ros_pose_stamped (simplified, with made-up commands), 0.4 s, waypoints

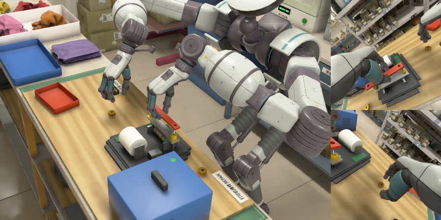R 720 -111 952, 0 0 -100, 97 23 0, 44, tips 22 26 153, 30 90 154, 6 90 154. L 671 132 1006, -1 0 -100, -100 3 1, 15, tips 22 -42 155, 30 -78 156, 4 -77 156. Base. Camera 1303 1100 1815, -46 -68 -57, -84 54 3
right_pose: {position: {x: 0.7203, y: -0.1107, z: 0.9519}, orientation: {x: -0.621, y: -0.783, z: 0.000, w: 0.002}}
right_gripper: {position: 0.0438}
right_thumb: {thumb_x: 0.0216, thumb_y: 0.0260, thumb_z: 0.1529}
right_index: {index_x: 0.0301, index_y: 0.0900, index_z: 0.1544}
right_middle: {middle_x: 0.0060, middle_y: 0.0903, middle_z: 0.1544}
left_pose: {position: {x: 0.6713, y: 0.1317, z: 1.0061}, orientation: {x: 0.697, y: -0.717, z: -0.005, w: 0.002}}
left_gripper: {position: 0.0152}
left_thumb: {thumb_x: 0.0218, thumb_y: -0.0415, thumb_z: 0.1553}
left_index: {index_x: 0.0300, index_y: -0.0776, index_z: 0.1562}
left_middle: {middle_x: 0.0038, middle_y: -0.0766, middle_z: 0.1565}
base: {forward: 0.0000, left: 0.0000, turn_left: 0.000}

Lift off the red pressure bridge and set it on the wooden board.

right_pose: {position: {x: 0.7206, y: -0.1108, z: 0.9517}, orientation: {x: -0.621, y: -0.783, z: 0.000, w: 0.002}}
right_gripper: {position: 0.0442}
right_thumb: {thumb_x: 0.0215, thumb_y: 0.0251, thumb_z: 0.1529}
right_middle: {middle_x: 0.0060, middle_y: 0.0898, middle_z: 0.1542}
left_pose: {position: {x: 0.6467, y: 0.2838, z: 1.0115}, orientation: {x: 0.689, y: -0.724, z: 0.021, w: 0.026}}
left_gripper: {position: 0.0006}
left_thumb: {thumb_x: 0.0237, thumb_y: -0.0793, thumb_z: 0.1409}
left_index: {index_x: 0.0296, index_y: -0.0589, index_z: 0.1506}
left_middle: {middle_x: 0.0058, middle_y: -0.0593, middle_z: 0.1489}
